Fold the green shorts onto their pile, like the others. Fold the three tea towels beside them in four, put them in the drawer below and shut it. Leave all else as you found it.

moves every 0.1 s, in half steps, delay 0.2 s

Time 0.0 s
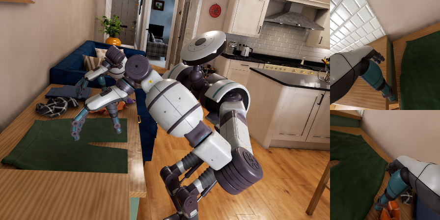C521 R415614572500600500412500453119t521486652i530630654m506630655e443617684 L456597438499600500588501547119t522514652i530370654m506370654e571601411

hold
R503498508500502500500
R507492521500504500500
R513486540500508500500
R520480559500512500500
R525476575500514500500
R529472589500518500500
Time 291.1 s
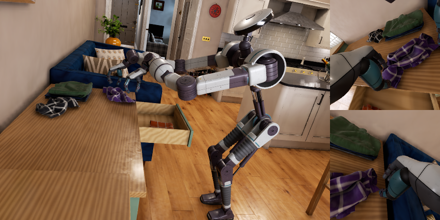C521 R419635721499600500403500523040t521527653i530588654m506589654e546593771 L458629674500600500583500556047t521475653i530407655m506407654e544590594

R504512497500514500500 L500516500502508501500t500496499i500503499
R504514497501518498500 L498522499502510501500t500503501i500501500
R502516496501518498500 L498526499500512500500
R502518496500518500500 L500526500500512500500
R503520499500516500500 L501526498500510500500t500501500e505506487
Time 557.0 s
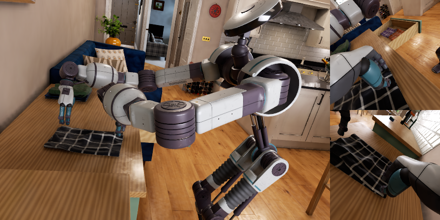C521 R395640536499600500515500401020t521538653i530578654m506578654e486593610 L463638526508600499495500400038t521471653i530413654m506412654e516568409

R500500500
hold
R499500502t500499500i500502500m500502500 L499500497t500502500i500498500m500498500
R505494512500504500500t500495500i500505500m500505500 L499496488500496500500t500506500i500494500m500495500
R512488521500510500500t500492500i500508500m500509500 L498490477499490502500t500509500i500491500m500491500
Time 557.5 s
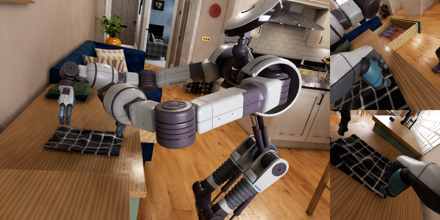C521 R396640536499600500515500401020t521538653i530578654m506578654e486593610 L463638526508600499495500400039t521472653i530412654m506412654e516568409

R519482539500518500500t500489500i500510500m500510500 L497484462500482504500t500511500i500489500m500490500
R527476549498524499500t500489500i500511500m500511500 L497478449500476504500t500511500i500489500m500489500
R534474557498528499500t500488500i500511500m500511500 L491476437500472504500i500493500e544472444
R540472558498532499500i500509500m500509500 L488476436499468506500e545468446
R544476551498534499500 L484482443499466506500e540470455
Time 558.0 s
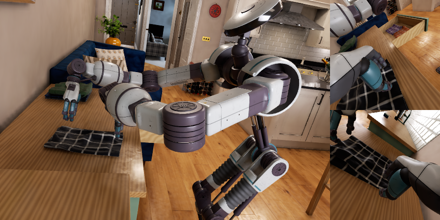C521 R401635546499600500498500400049t521523653i530593654m506593654e493597627 L461633515505600500513500401068t521486653i530398654m506398654e524564399

R548480542498534499500 L482486451499466506500e537478463
R554486527496532500500 L478492464498466504500e527484473
R556490517493532501500 L473500473499466502500e514486485
R562494511490532502500 L468502479499468502500
R567496509489532504500 L465504480499468502500
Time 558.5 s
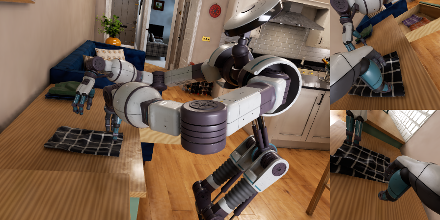C521 R414629555498600499468498405059t521519653i530598654m506598654e506600648 L456630503501600501543500409070t521487653i530397654m506397654e532558390

R569494506490532506500 L462502481499466502500
R572496503490532506500 L462506481500466500500
R573498501488532505500 L460506482499466502500
R573498501489532504500 L461506485497466501500
R570500499489530504500 L463506488497468501500e487496512
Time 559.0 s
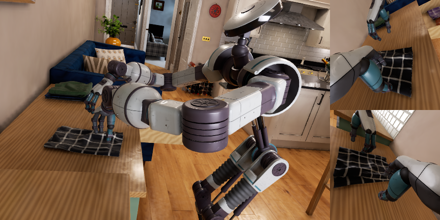C521 R434628556490599491439486422059t521519653i530598654m506598654e524603665 L445631498500600501570500429070t521487653i530397654m506397654e532557390

R566500498490530506500 L466508492499468502500
R563502496489530508500 L471508495499470502500
R562506493490530511500 L476510495500472500500
R560510488490528515500e554534509 L475508496500474500500
R559514480491526518500e553548497 L477512497499476502500
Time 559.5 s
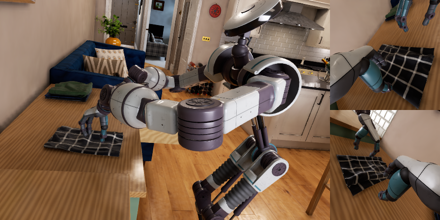C521 R449628556480597486423476441059t521519653i530598654m506598654e539608673 L438633496501600501586500448070t521487653i530397654m506397654e529559393

R557518475491526518500e555566480 L479514498499476502500
R557522471491526518500e559582463 L480516499497476501500
R556526465492526521500e565594447 L479516501498478499500
R553530462492526521500e569600434 L481518502500478500500
R546530463494526517500e569596430 L485516504499478502500
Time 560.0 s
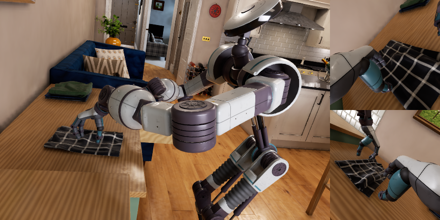C521 R463632549461591485417458464059t521519653i530598654m506598654e555625667 L432637496501600500595499468070t521487653i530397654m506397654e526562396

R539528466495522515500 L489514504499482502500
R530522472496516512500 L492510503499486502500
R520518479498512508500 L496510503500492500500
R508510488 L497506501500496500500
hold
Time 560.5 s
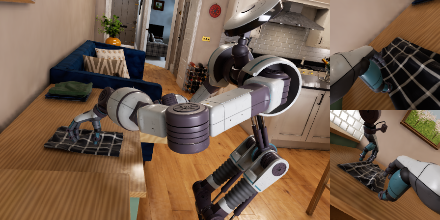C521 R472637542447584488418446481059t521519653i530598654m506598654e570644652 L429640496500600501598500483070t521487653i530397654m506397654e523565400

R500500500500500500500
hold
Re496496504
Re476480521
Re456464534 L500500500
Re446454540
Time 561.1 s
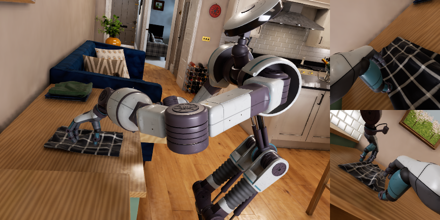C521 R472638541447584488418446482059t521519653i530598654m506598654e569643652 L429640496500600501599500483070t521487653i530397654m506397654e523566400

R500502500e445452537
Re447452534
Re447452529
Re448452528
Re450452524
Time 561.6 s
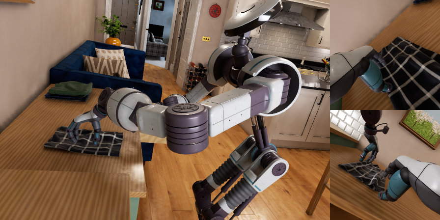C521 R472638541446584488418445482059t521519653i530598654m506598654e555631661 L429640496500600501599500483070t521487653i530397654m506397654e523566400

Re452452520
Re453452519
Re456452516
R500500500e457454514
Re456454512
